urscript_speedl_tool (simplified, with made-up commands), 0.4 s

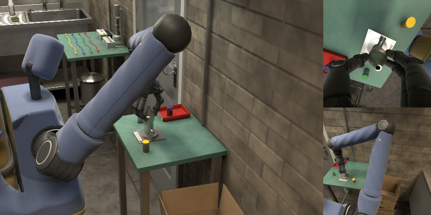R -50 796 1581, 0 100 0, -76 0 -64, 42, tips 0 -33 175, 15 31 177, -15 32 177. Camera 1789, 0 43 90, 100 -1 0

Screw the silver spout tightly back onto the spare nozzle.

speedl(in_tool([0.001, 0.000, -0.001, 0.02, 0.00, 1.34]), a=5)
rq_move(212)
set_thumb([0.000, 0.017, -0.010])
set_index([0.000, -0.014, -0.007])
set_middle([0.000, -0.014, -0.007])
